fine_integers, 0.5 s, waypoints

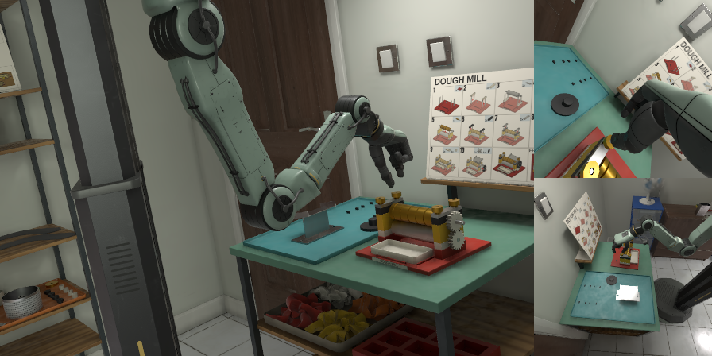R 583 294 942, 20 1 -98, 75 64 16, 24, tips 20 26 149, 20 86 150, 8 52 90, -14 48 80. Base. Camera -1 -1158 1300, 16 97 -20, 97 -19 -16
58273,29428,94233,12487,26836,1367,2381,1965,2636,14883,1989,8620,14988,801,5235,8979,-1352,4835,7971,0,0,0

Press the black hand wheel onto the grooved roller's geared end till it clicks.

56029,40344,93013,10438,24161,-2146,2375,1974,2615,14885,1939,8544,14989,795,5243,8999,-1353,4801,7968,-5,-3,1
